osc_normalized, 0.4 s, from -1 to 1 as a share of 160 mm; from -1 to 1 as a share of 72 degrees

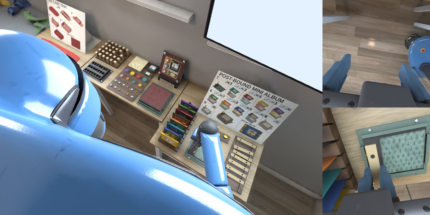R 389 -8 89, 0 0 -100, 1 -100 0, 17. L 258 698 200, 0 0 -100, 0 -100 0, 94. Base. Camera 85 35 938, 40 25 -88, 54 -84 0

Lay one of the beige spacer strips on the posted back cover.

[-0.004, 0.063, -0.070, 0.000, 0.000, 0.000, 1.00, 0.000, 0.000, 0.000, 0.000, 0.000, 0.000, -1.00, 0.000, 0.000, 0.000]
